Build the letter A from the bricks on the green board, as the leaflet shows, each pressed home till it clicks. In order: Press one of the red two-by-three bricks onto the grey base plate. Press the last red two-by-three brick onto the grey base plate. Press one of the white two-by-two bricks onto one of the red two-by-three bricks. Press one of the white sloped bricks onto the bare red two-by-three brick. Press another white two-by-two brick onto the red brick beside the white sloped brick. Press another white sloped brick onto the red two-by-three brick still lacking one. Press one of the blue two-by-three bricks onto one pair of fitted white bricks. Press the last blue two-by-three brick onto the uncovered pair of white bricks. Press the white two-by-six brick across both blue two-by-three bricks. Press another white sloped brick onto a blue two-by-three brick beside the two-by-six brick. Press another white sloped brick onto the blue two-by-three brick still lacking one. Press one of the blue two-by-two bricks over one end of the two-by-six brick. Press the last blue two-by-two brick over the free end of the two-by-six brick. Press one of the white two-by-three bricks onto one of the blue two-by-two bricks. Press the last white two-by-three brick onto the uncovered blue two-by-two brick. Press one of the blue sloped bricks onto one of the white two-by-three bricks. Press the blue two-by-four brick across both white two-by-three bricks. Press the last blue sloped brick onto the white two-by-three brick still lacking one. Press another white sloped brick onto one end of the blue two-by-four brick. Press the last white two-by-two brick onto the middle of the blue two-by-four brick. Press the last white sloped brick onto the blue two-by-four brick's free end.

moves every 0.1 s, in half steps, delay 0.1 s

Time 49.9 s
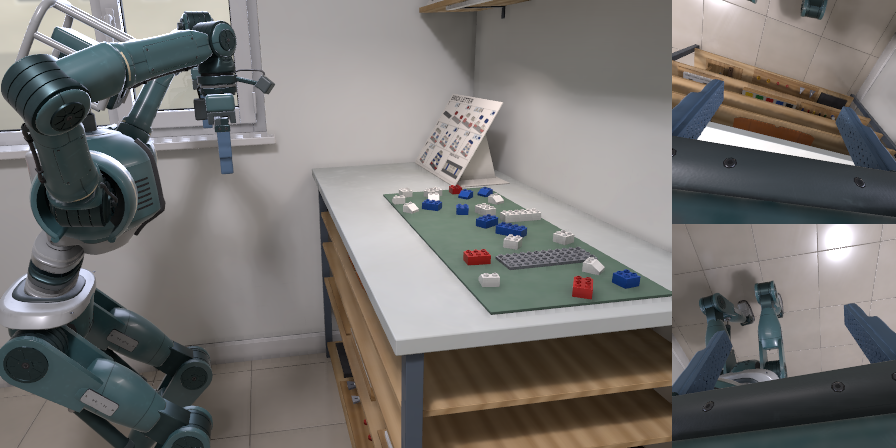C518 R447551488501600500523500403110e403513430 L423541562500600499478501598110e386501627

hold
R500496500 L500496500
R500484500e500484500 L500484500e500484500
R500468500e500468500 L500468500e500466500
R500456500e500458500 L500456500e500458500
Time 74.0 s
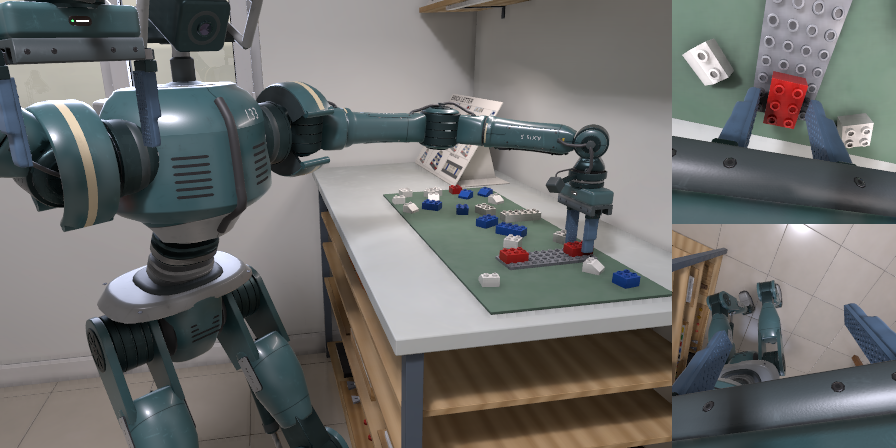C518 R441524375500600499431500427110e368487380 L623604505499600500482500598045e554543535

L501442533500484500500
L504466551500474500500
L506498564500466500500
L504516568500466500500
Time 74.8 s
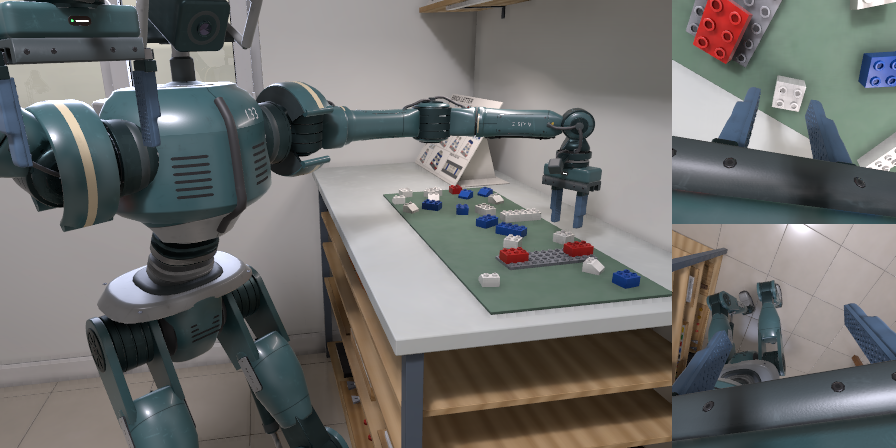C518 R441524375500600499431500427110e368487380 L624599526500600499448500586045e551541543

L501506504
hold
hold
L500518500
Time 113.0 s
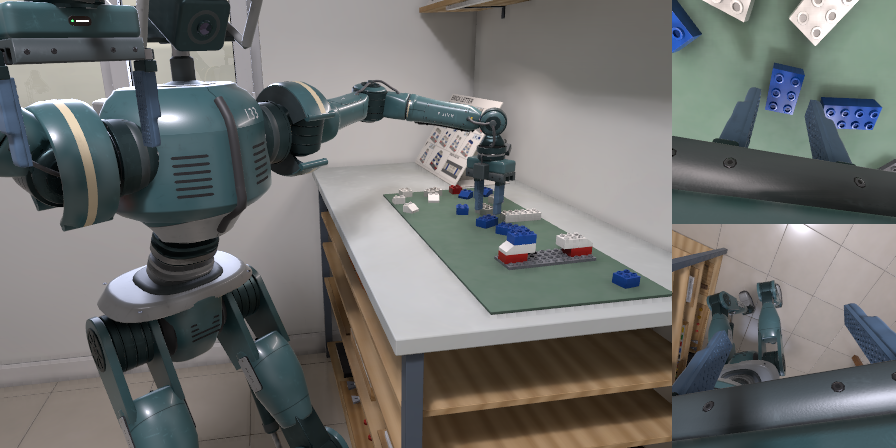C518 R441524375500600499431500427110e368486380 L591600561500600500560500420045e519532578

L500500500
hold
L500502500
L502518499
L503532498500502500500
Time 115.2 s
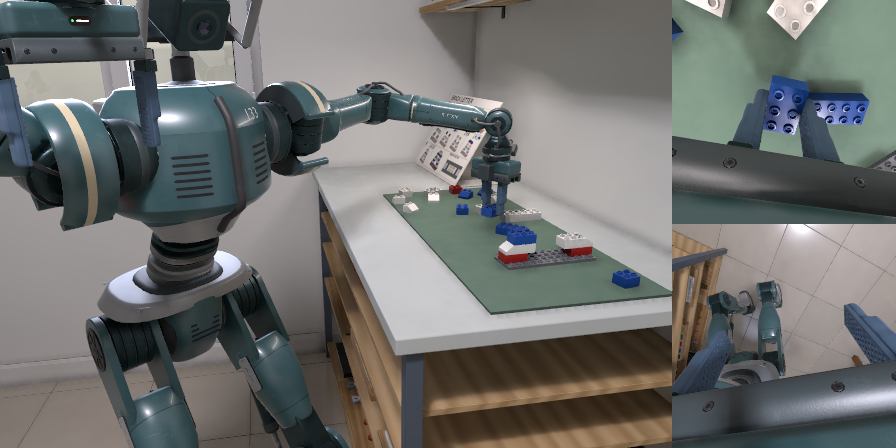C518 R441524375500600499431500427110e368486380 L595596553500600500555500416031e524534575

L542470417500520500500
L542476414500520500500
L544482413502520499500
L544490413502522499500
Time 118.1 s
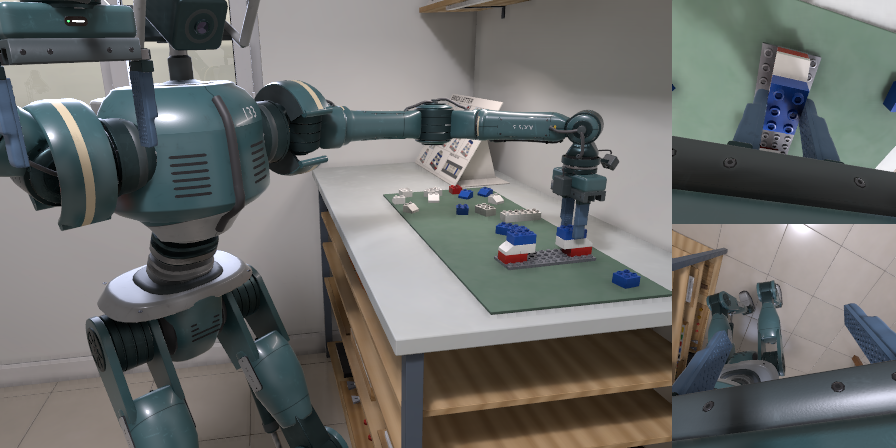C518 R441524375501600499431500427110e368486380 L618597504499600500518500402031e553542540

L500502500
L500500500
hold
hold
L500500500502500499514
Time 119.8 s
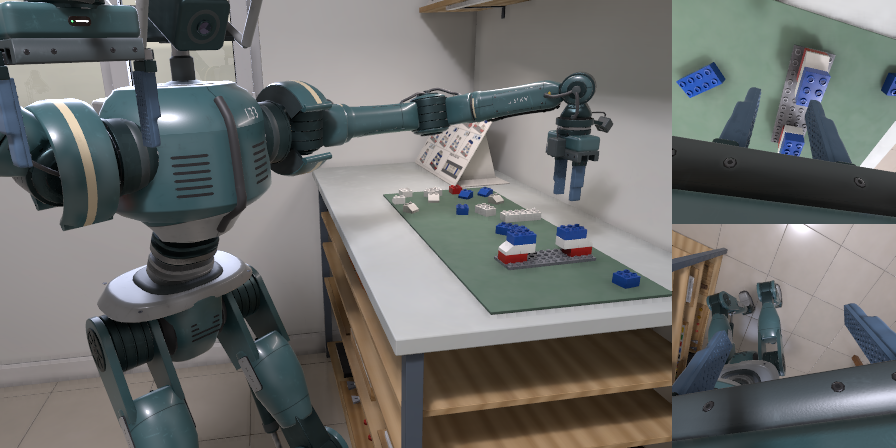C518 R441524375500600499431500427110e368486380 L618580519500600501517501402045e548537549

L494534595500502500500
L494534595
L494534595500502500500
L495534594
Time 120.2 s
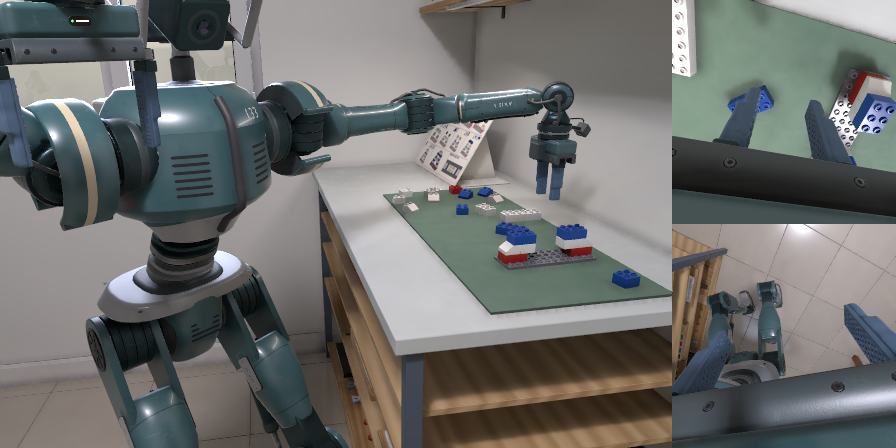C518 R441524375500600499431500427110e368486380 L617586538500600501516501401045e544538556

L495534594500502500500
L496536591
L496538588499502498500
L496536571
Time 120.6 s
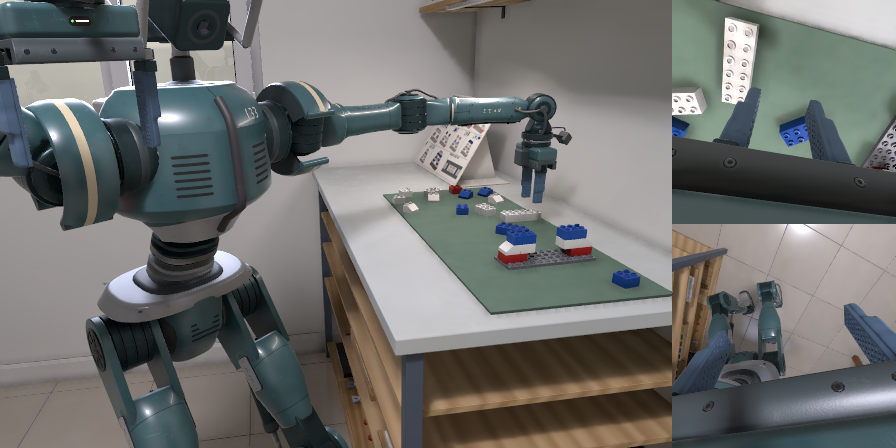C518 R441524375500600499431500427110e368486380 L616595561500600500514500401045e540538561

L498532546
L499524523
L500510510
hold
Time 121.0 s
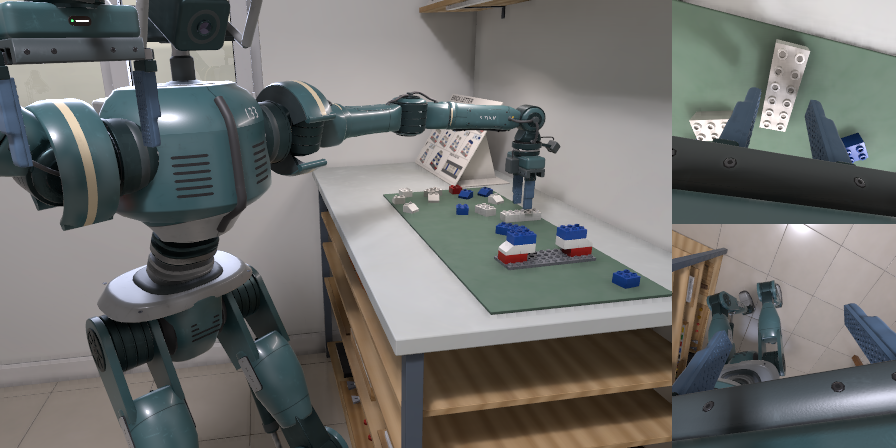C518 R441524375500600499431500428110e368486380 L615601571500600500514500401045e541539560

hold
hold
hold
L500520497
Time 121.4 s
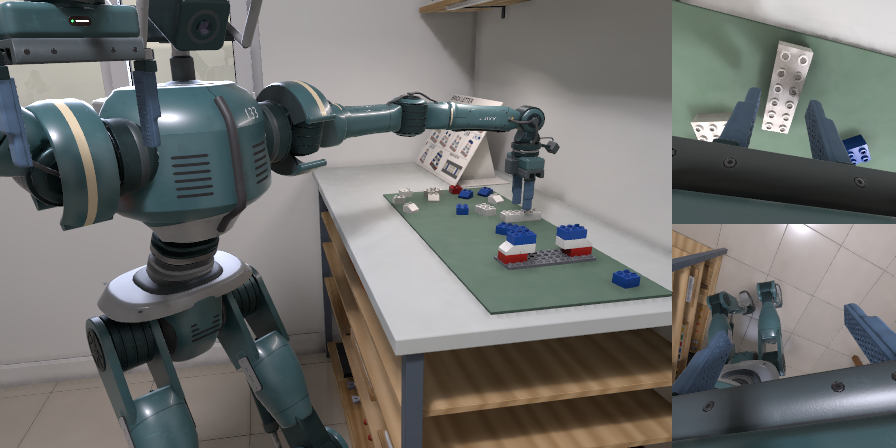C518 R441524375500600499431500427110e368486380 L615601571500600500514500401045e541539560

L500536497
L500536500
L500526500
L500512500
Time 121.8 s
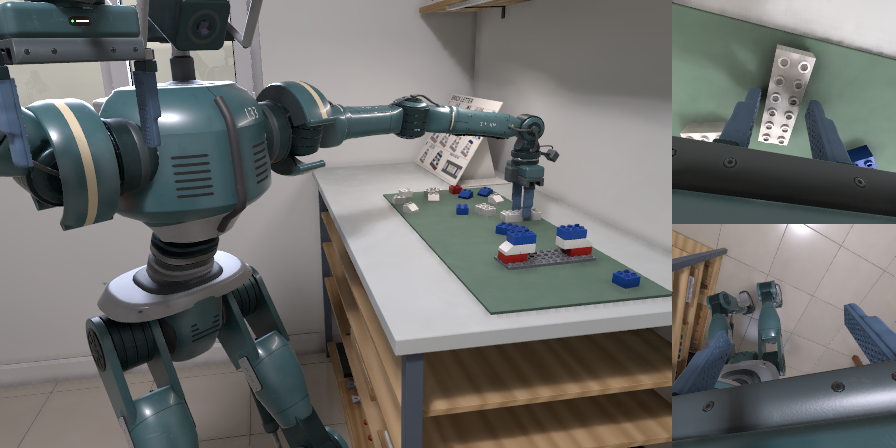C518 R441524375500600499431500427110e368486380 L615607571500600500514500401045e541541559

hold
hold
L500500500500500500460
L500500500500500500460
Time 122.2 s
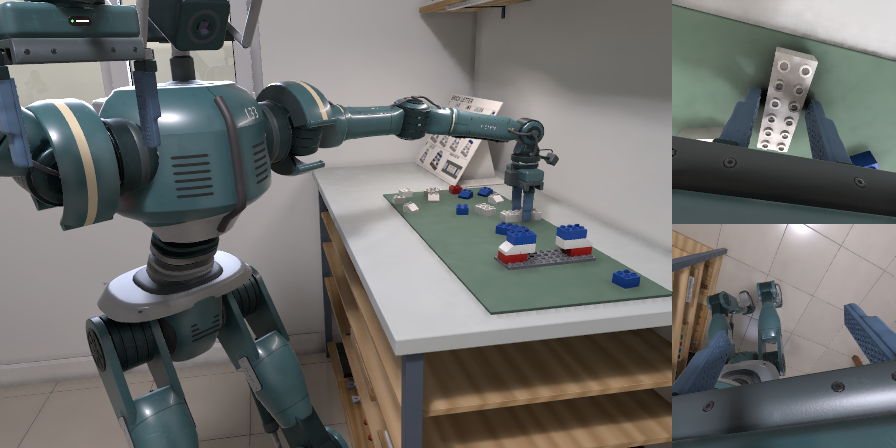C518 R441524375500600499431500427110e368486380 L615608570500600500514500401040e541541559

L500500500500500500460
hold
hold
hold
L500492497
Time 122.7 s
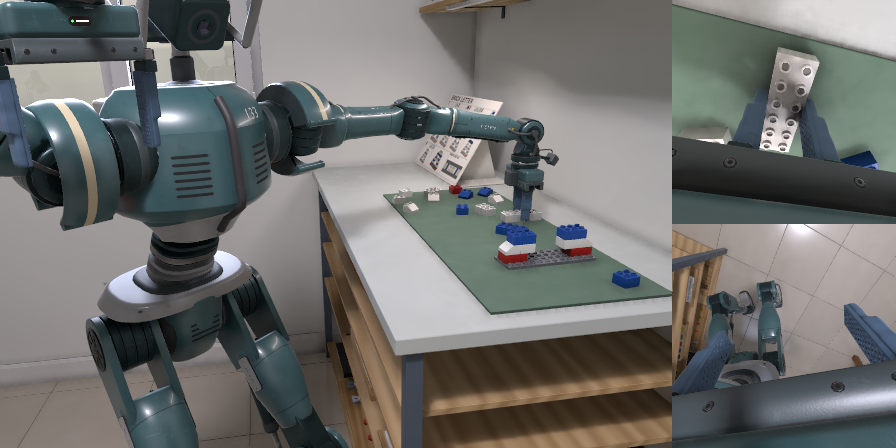C518 R441524375500600499431500427110e368486380 L615608570500600500514500401031e541541559

L499480491
L495468472
L491460445
L487462423501498502500
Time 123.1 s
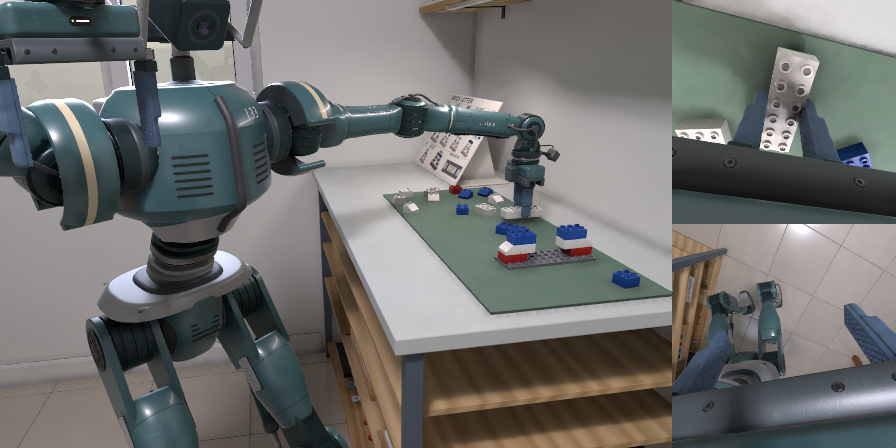C518 R441524375500600499431500427110e368486380 L615604567500600500514500401031e540539561

L487468409
L485474403498498501500
L486478400498498501500
L486478400500498500500
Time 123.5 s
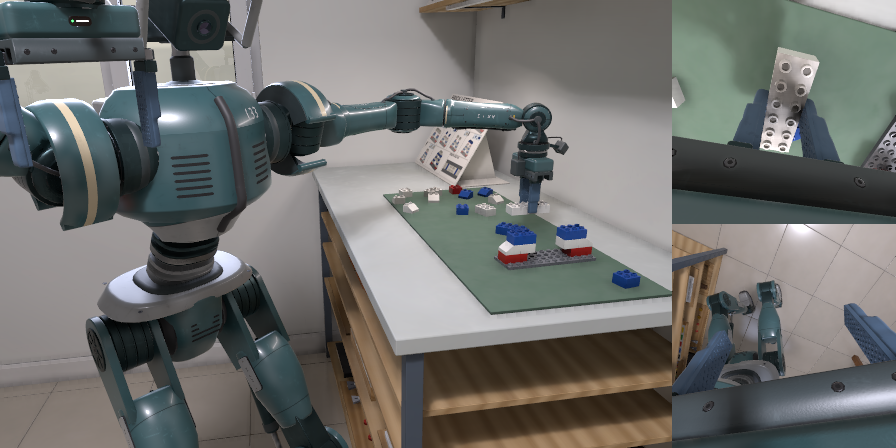C518 R441524375500600499431500428110e368486380 L612596548500600501515501401031e538537563

L486478400500498500500
L487478402
L487478402500498500500
L485480403500496500500
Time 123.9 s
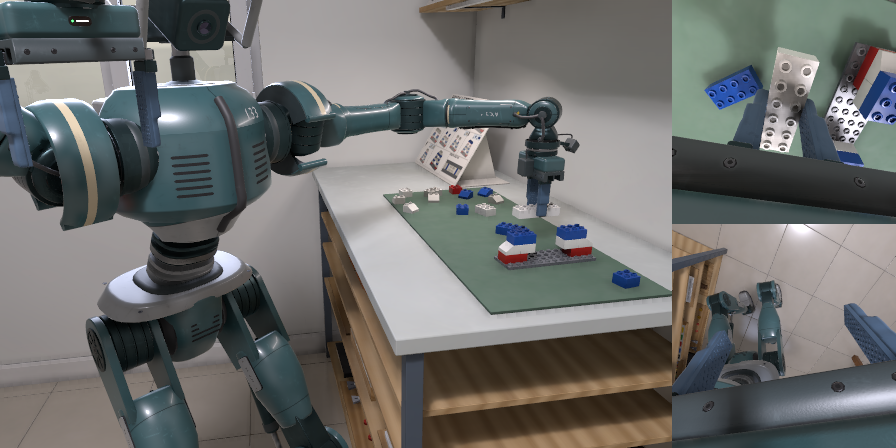C518 R441524375500600499431500427110e368486380 L608591523500600501517500401030e542539558

Re500502500 L486484404e526500464
L489494419
L492504444
L494510470
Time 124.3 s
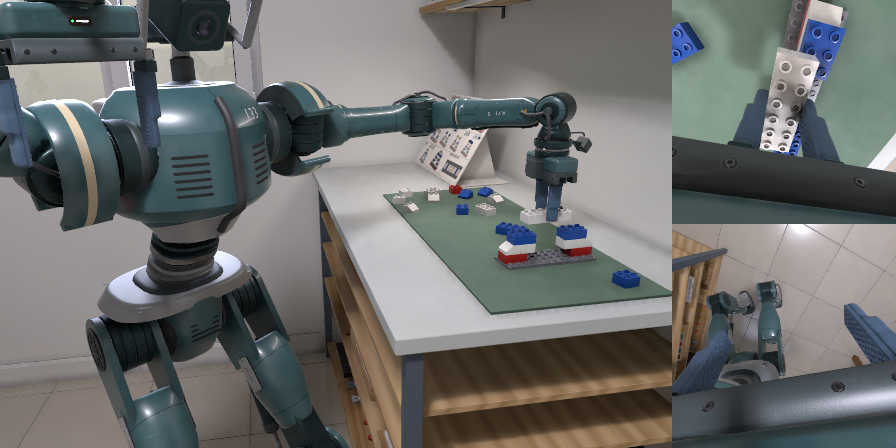C518 R441524374500600499431500428110e368487380 L605589504500600500518500402030e547539551

L499506488
hold
L501500502500498500500
hold
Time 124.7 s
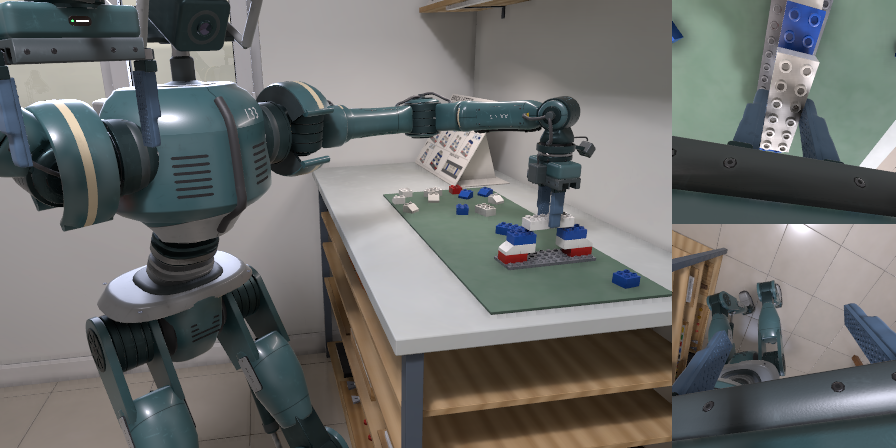C518 R441524375500600499431500427110e368487380 L605590502500600500518500402030e547539551

hold
L501506502
L501512502500502500500
L498510501
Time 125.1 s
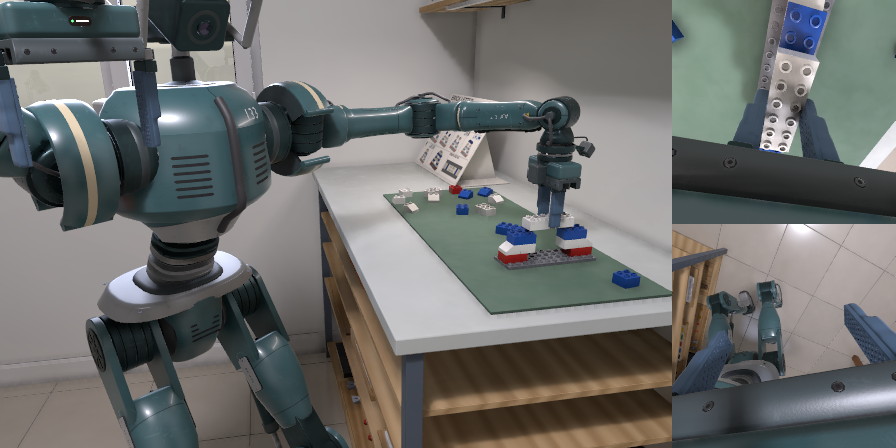C518 R441524375500600499431500427110e368487380 L605590502500600500519500402030e547540551

hold
L497504500
L500504497
hold
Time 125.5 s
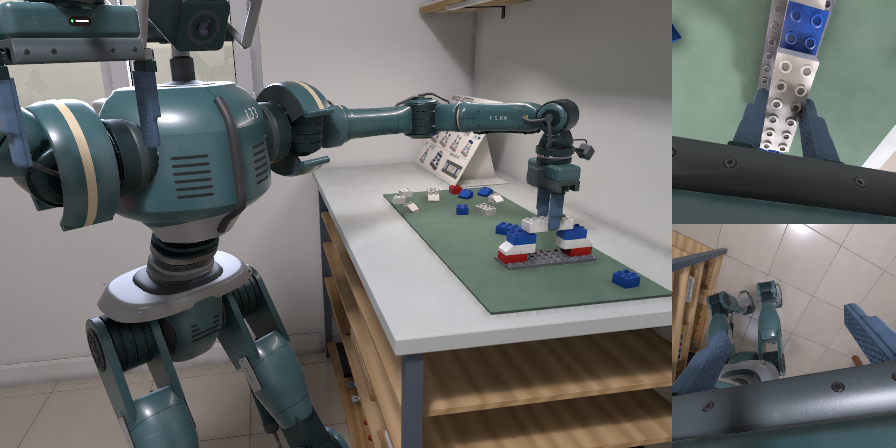C518 R441524375500600499431500427110e368487380 L605591502500600500518500402030e547540551

L501506502
L501514502501500502500
L501524502
L500524500501500504500
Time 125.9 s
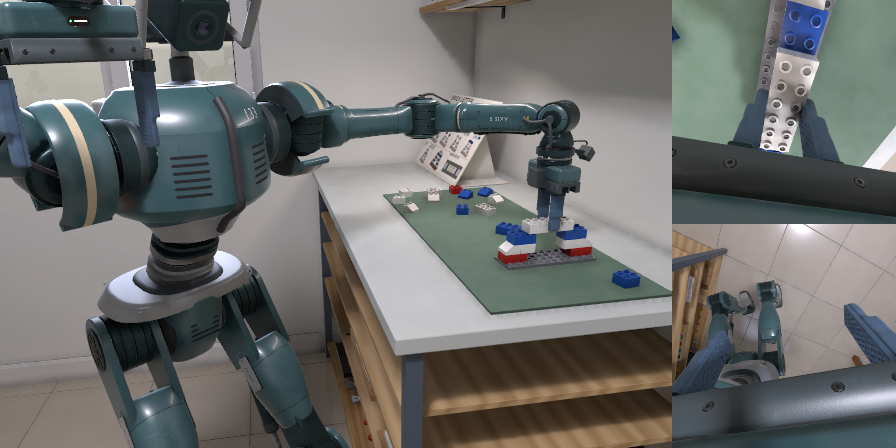C518 R441524375500600499431500428110e368487380 L605592502500600500518500402031e547540551

hold
L500512500500500503500
L501504502500500500500
L501502502
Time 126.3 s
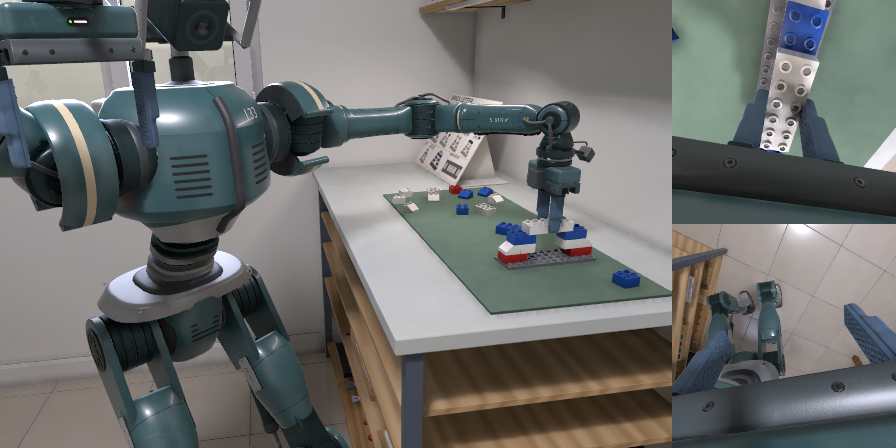C518 R441524375500600499431500427110e368487380 L605592502500600500518500402030e547540551

hold
hold
L500502500500500500514
hold
hold
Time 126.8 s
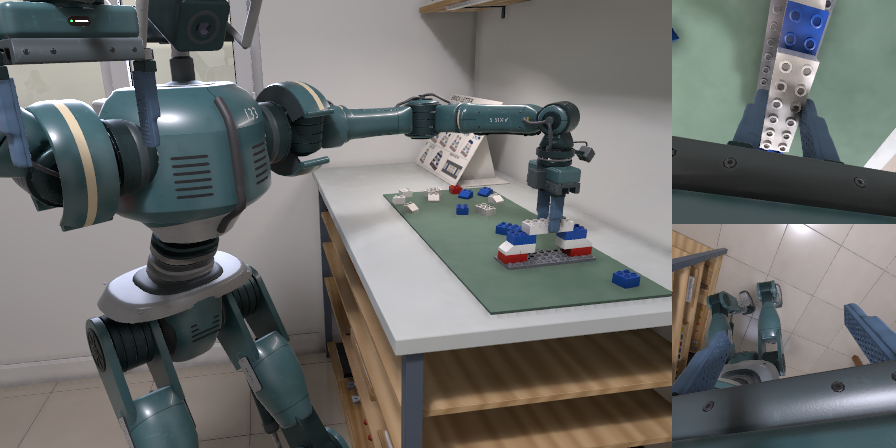C518 R441524375500600499431500427110e368487380 L605592502500600500518500402035e547540551

hold
L500490500
L498474501
L496452508500504500500
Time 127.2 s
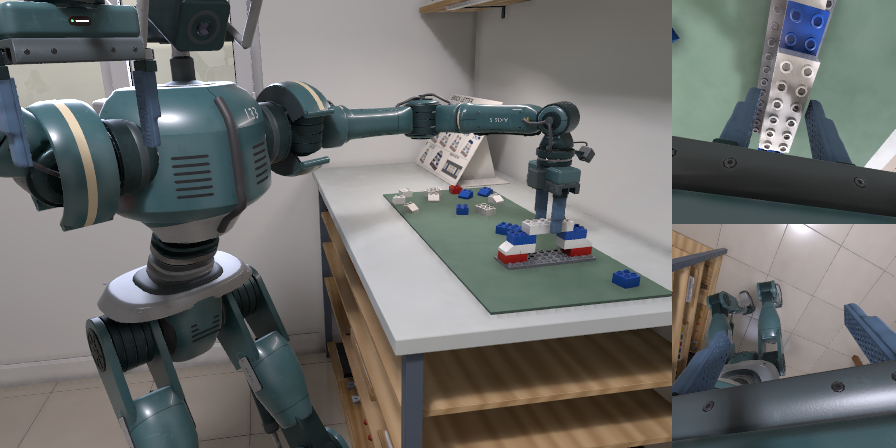C518 R441524375500600499431500427110e368487380 L605592502500600500518500402045e547540551

L491432519500508500500
L477438541500516500500
L462466568500526500500
L454492587500534500500
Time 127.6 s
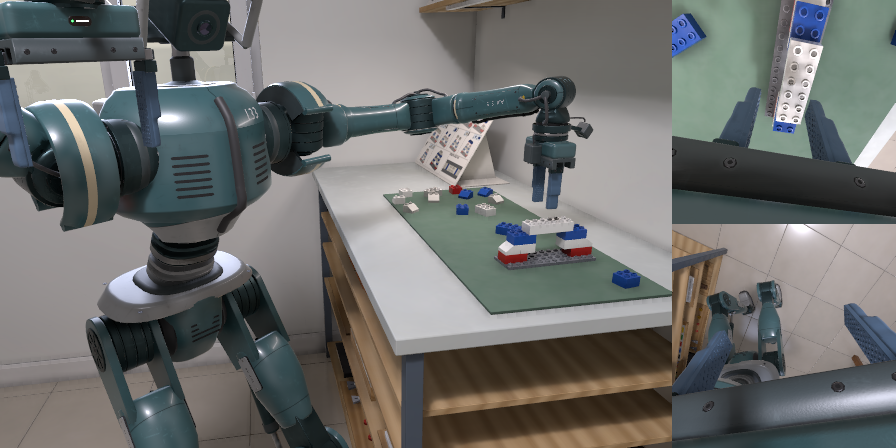C518 R441524374500600499431500427110e368487380 L601578509500600500509500400045e542537558

L450508592500538500500
L450516592500538503500
L451518591500536503500e428494561
L451518591500536500500e422496555
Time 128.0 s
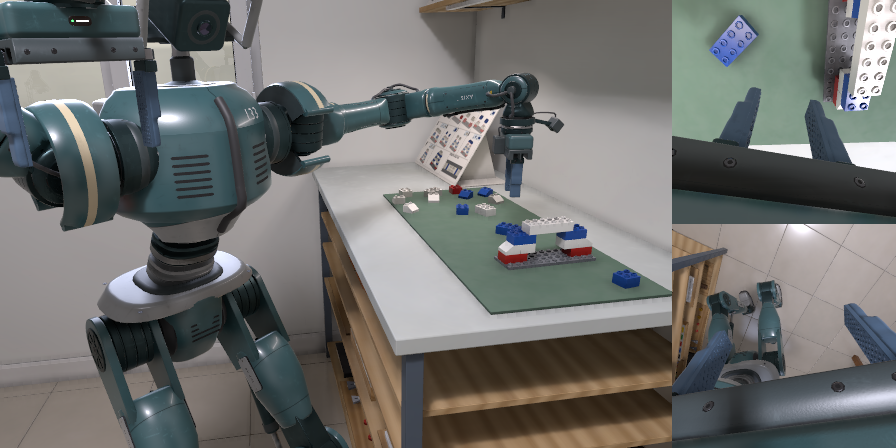C518 R441524375500600499431500427110e368487380 L590580529500600500481500402045e527535573

L449518590500536500500e420494549
L450518592498536501500e420494542
L451518591498538501500e424496534
L451518591500538500500e425500529
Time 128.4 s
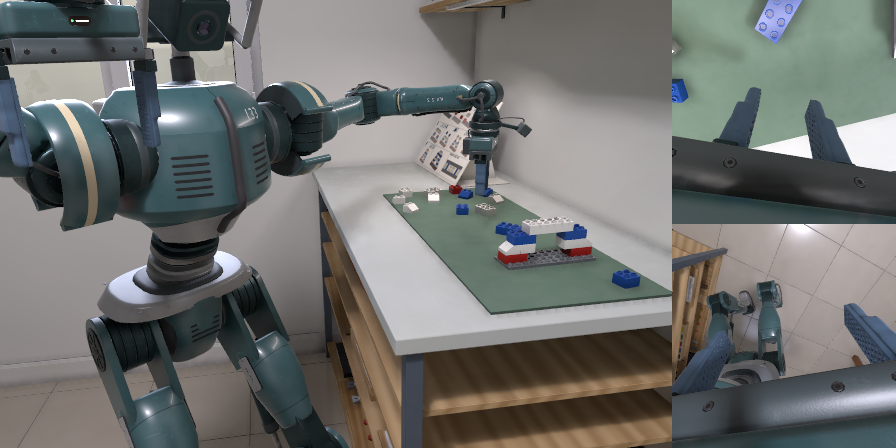C518 R441524375500600499431500428110e368487380 L581583547501600500458500409045e513534581

L451518591500538500500e424502524
L451518591500538500500
L451518591500536500500
L450518592500536500500e438502509
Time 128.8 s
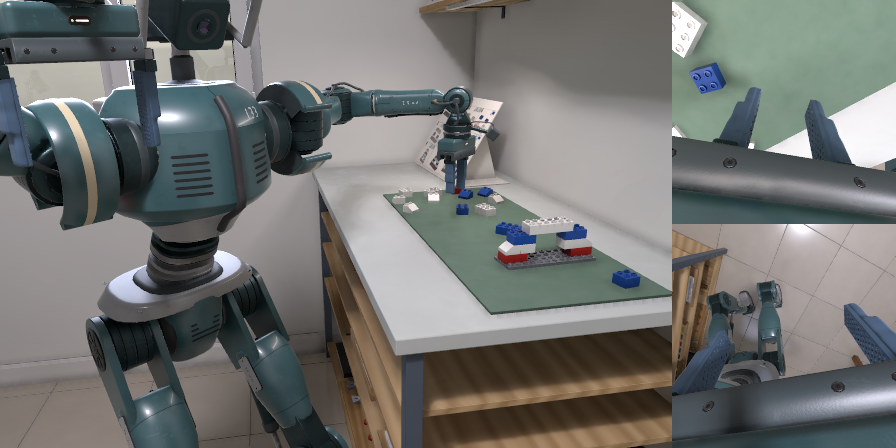C518 R441524375500600499431500427110e368486380 L569587570501600500431500428045e493534587

L450518592500538500500e439508507
L451518591500538500500e446508504
L451518591500538500500e452506502
L451518591500538500500e461508501
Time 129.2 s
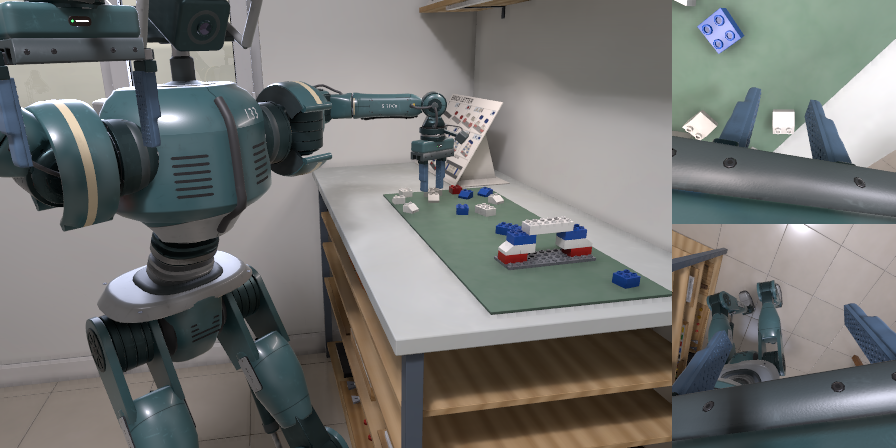C518 R441524375500600499431500428110e368487380 L559591588501600500416500446045e484535588

L451518591500538500500e467506499
L453518590500536500500e476510500
L455520586500534500500
L464524570500530500500
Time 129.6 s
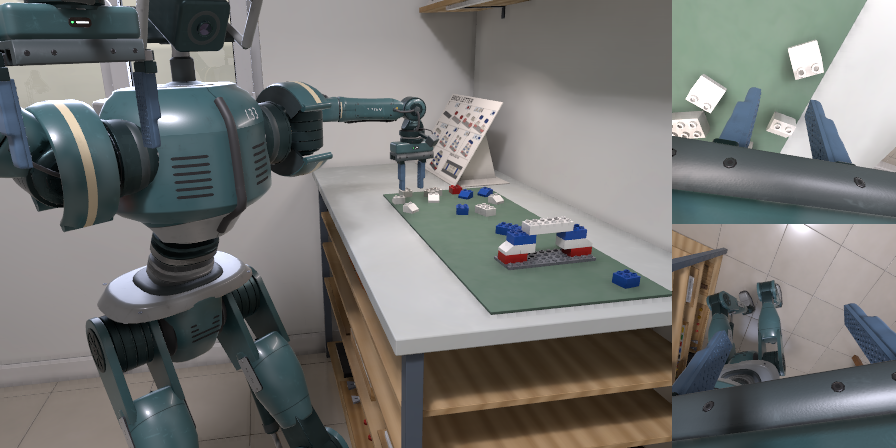C518 R441524374500600500431500428110e368487380 L549594609500600500404500472045e476537588

L475528545502520499500
L487522524502510499500
L496510508500504500500
hold
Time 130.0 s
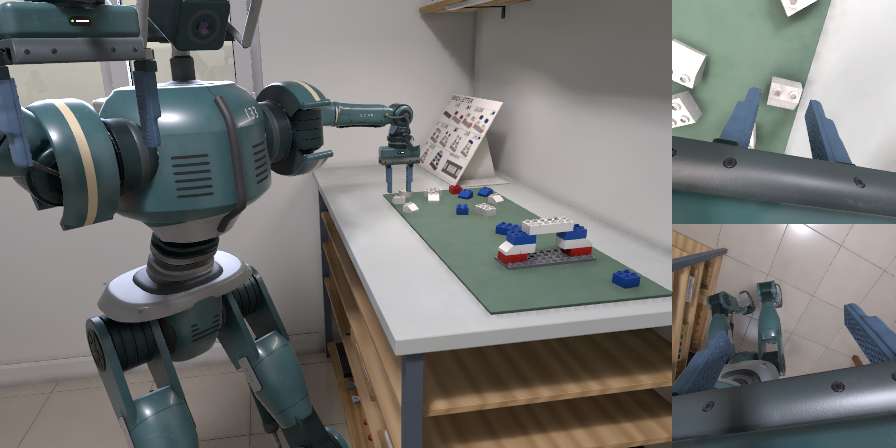C518 R441524375500600499431500427110e368486380 L543600620500600500401500488045e474539588

L502500499
hold
L500508500
L501524502
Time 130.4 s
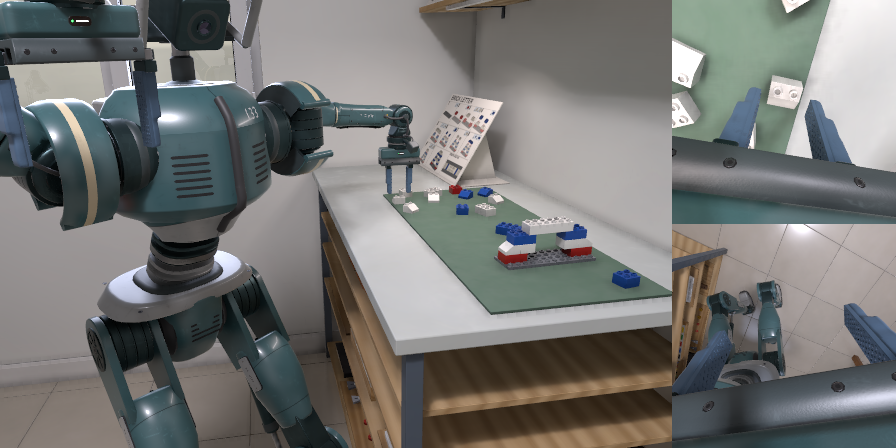C518 R441524375500600499431500427110e368486380 L543601620500600500401500488045e475539588

L501532502
L500528500
L500516500
hold
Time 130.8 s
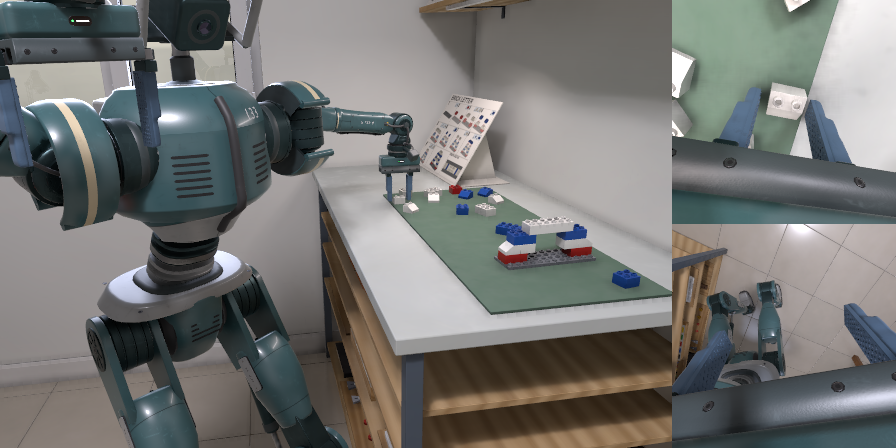C518 R441524375500600499431500427110e368486380 L543606620500600500401500488045e475542588

hold
L500500500
hold
L500500500500500500460
L500500500500500500460
L500500500500500500460
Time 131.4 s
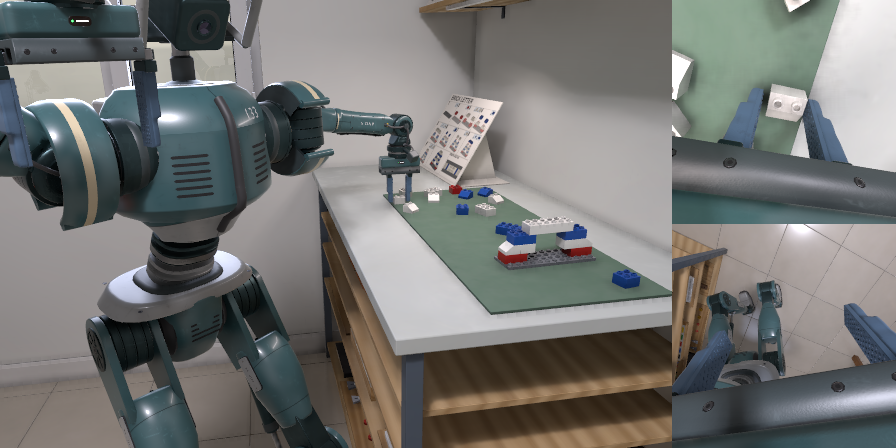C518 R441524375500600499431500427110e368486380 L543606620500600500401500488031e475542588

hold
hold
hold
L502494496500498500500
L505484487500492500500
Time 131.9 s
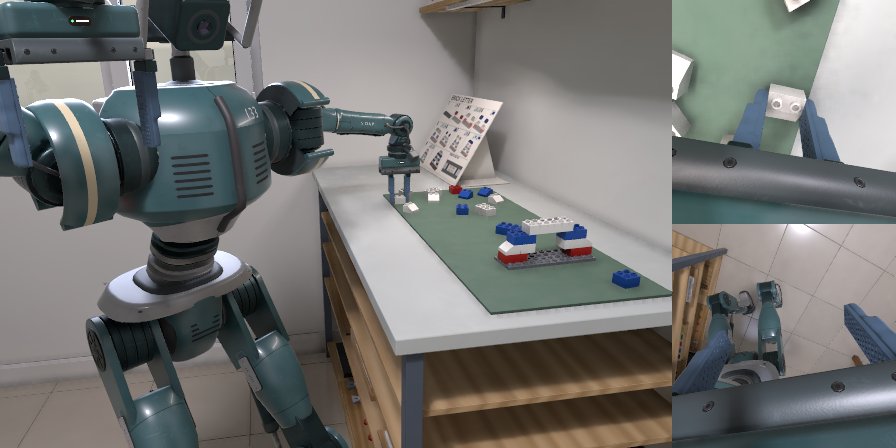C518 R441524375500600499431500427110e368486380 L543606620500600500401500488031e475541588

L513472466500484500500e496492501
L521466443500476500500e498492501
L528464426501468502500e500486500
L533464415501462502500e508484501
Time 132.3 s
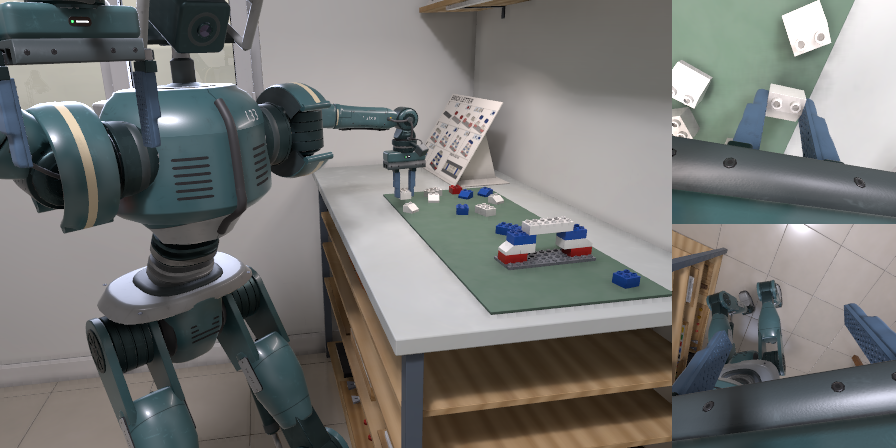C518 R441524375500600499431500427110e369487380 L547600611501600500404501473031e474540588

L535468411500460500500e514488502
L535470411498460501500e522490499
L535470411498460501500e530490501
L536472409500460500500e534488500
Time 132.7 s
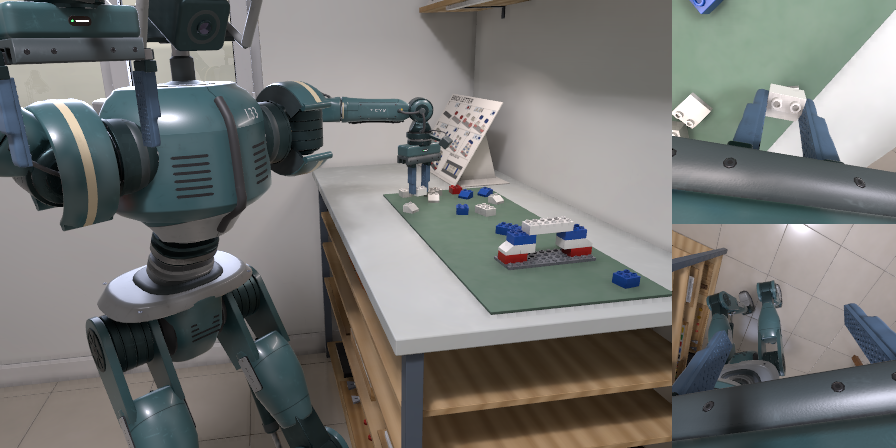C518 R441524375500600499431500427110e368486380 L554593591500600500416500446031e478537588

L536472409500458500500e539490499
L536474409500458500500e548496498
L537478410500458500500e555496495
L537480410500458500500e559494493
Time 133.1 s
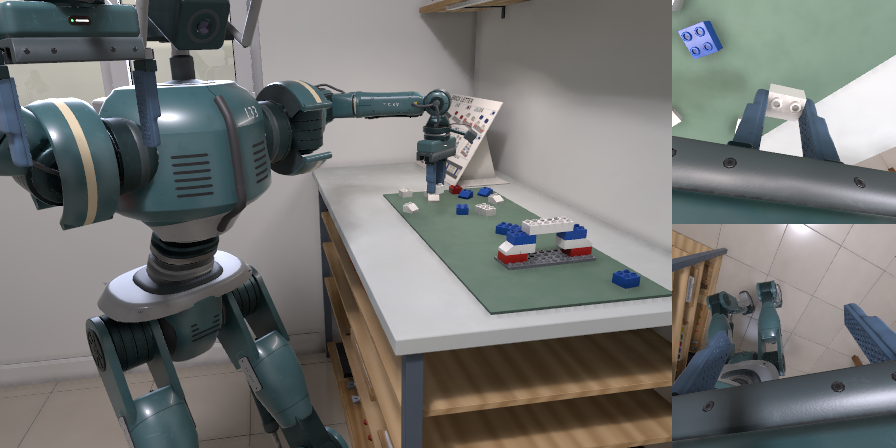C518 R441524375500600499431500427110e368486380 L562587570501600501436501423031e487535588

L536482409501458502500e564496489
L537484407501458502500e570496485
L537486407500458500500e572502481
L537486407500458500500e578504475
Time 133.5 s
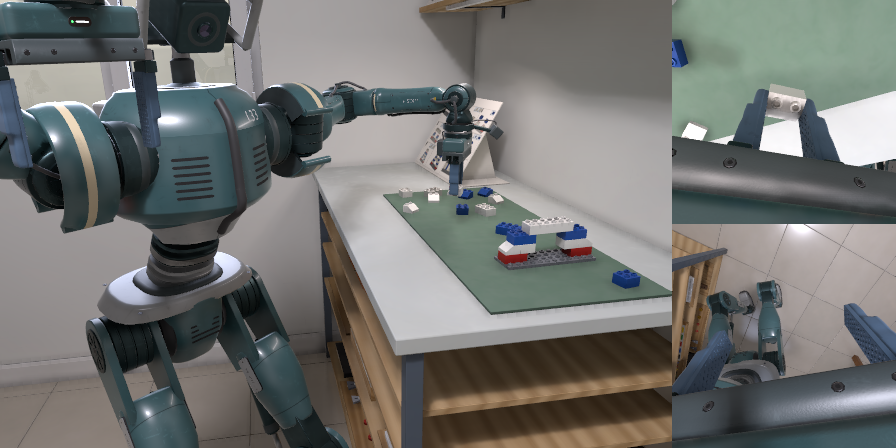C518 R441524375500600499431500428110e369487380 L570584550500600501464501407031e501534585

L539488406500456500500e580506468
L537490407500456500500
L537494410500458500500
L535498411500460497500
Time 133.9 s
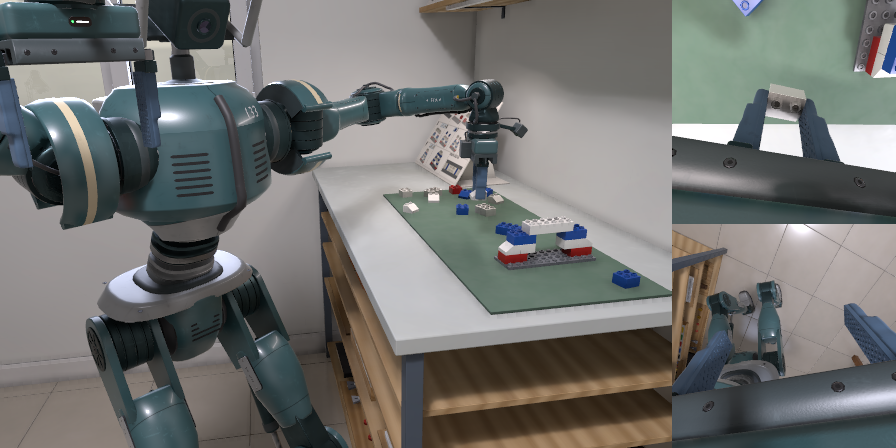C518 R441524375500600499431500427110e368486379 L578581529500600500495500400031e519535578

L530504425500466497500
L522510448500476500500
L512512472500486500500
L505506489
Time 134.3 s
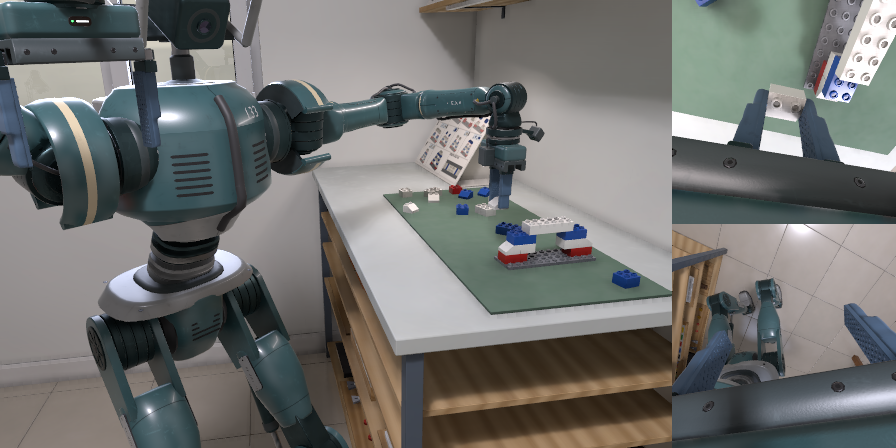C518 R441524375500600499431500427110e368486379 L584583514500600501518501402031e532536569

hold
L500500500
hold
B503498500
B512491500
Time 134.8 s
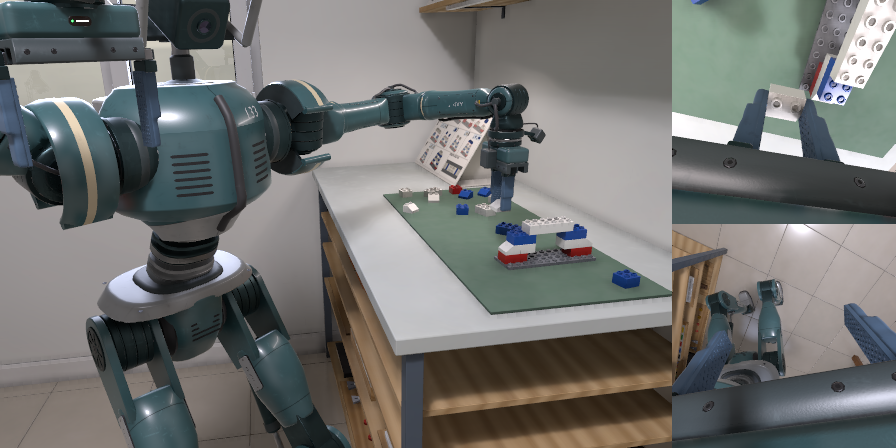C518 R441524375500600499431500427110e368486379 L584583513500600501519501402031e533536568

B522483500
B528479500
B526481500
B517488500
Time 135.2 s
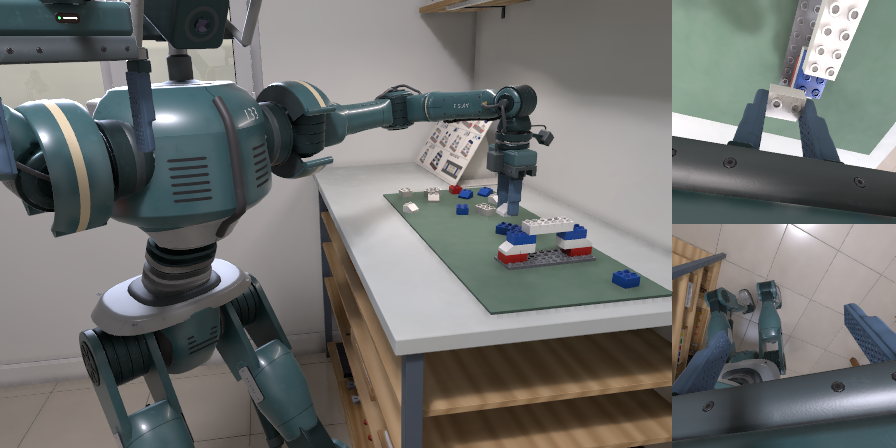C518 R443524364500600499431500427110e370486369 L585583503500600501519501402031e534536558

hold
hold
hold
hold
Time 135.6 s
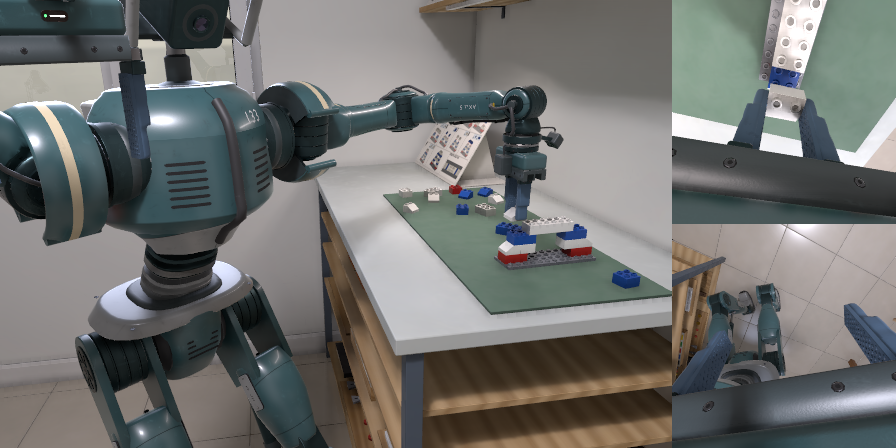C518 R444524359500600499431500427110e371486364 L586583498500600501519501402031e535536553

hold
hold
hold
L504508499
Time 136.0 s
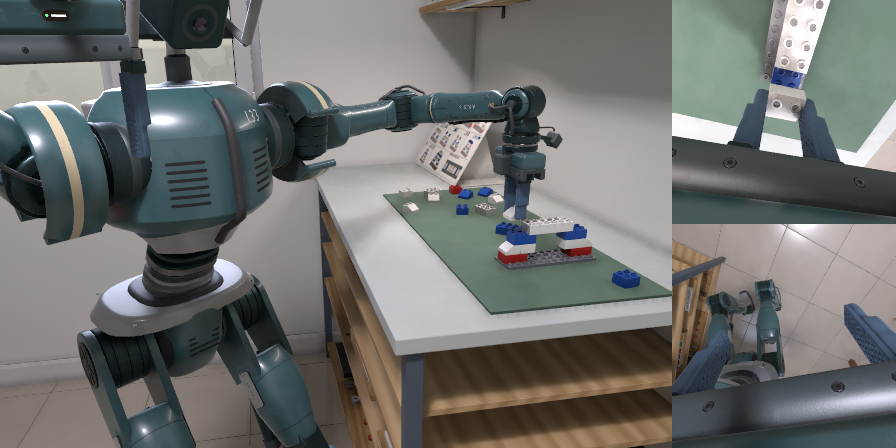C518 R444524360500600499431500427110e371486364 L586583498500600501519501402031e535536553

L508518501500500497500
L510526503
L508526501500502497500
L506516501
